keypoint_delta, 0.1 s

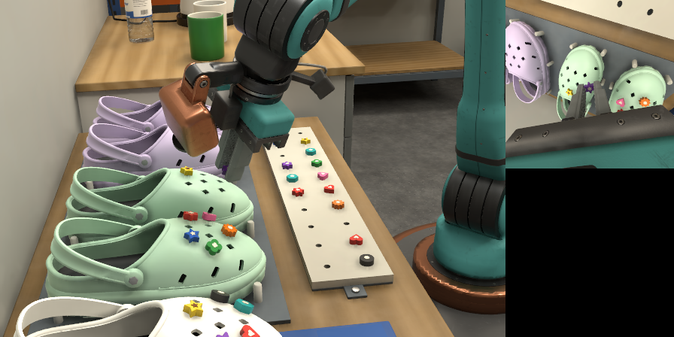R -40 332 739, -30 92 26, 50 39 -78, 15. Camera 446, -1 41 91, 100 3 0

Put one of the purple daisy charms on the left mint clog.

R484514498496499495480489519
